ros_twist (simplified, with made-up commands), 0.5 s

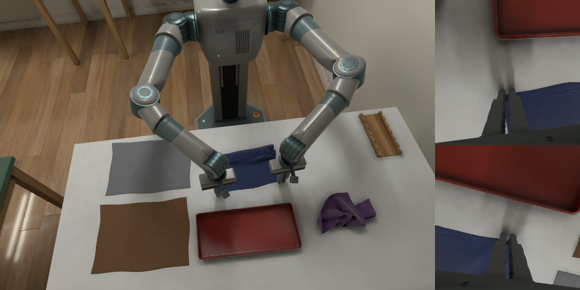R 734 -141 873, 0 0 -100, 9 -100 0, 7. L 710 120 873, 0 0 -100, 10 -100 0, 8. Base. Camera 1136 -133 1934, -51 1 -86, 11 99 -6

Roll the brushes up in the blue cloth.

right_twist: {linear: {x: 0.000, y: 0.005, z: 0.000}, angular: {x: 0.00, y: 0.00, z: 0.00}}
right_gripper: {position: 0.000}
left_twist: {linear: {x: 0.001, y: -0.004, z: 0.000}, angular: {x: -0.01, y: 0.00, z: -0.02}}
left_gripper: {position: 0.000}
cmd_vel: {linear: {x: 0.000, y: 0.000}, angular: {z: 0.000}}
